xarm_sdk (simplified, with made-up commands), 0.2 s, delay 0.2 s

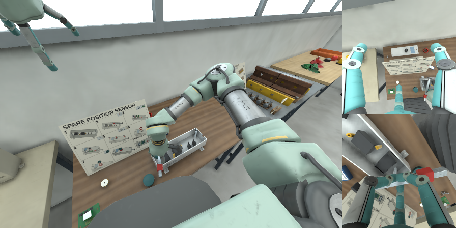R 374 -70 117, 1 1 -100, -48 88 1, 7, tips 0 -11 143, 7 -4 139, -11 11 145. L 599 181 589, 57 11 -82, 47 -85 22, 142, tips 0 82 147, 71 -41 147, -71 -41 147. Base. Head -20 43. Camera 106 -28 671, 68 -25 -69, -34 -94 0
right.set_servo_cartesian([374.2, -69.6, 116.9, 179.5, 0.8, -151.3])
right.set_gripper_position(43)
right.move_thumb(0.0, -11.1, 143.3)
right.move_index(7.0, -4.4, 139.4)
right.move_middle(-11.3, 10.6, 145.1)
left.set_servo_cartesian([599.1, 180.7, 588.9, 165.2, -32.2, 37.1])
left.set_gripper_position(850)
left.move_thumb(0.0, 82.0, 146.6)
left.move_index(71.1, -41.1, 146.5)
left.move_middle(-71.1, -41.0, 146.5)
base.move(0.0, 0.0, 0.0)
head.move(-20.0, 43.5)

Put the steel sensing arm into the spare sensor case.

right.set_servo_cartesian([400.9, -202.2, 119.9, 179.5, 1.2, -174.8])
right.set_gripper_position(117)
right.move_thumb(0.0, 8.1, 130.9)
right.move_index(-17.2, -9.9, 120.5)
right.move_middle(18.5, -15.5, 113.6)
left.set_servo_cartesian([598.5, 179.7, 589.7, 165.2, -32.2, 37.1])
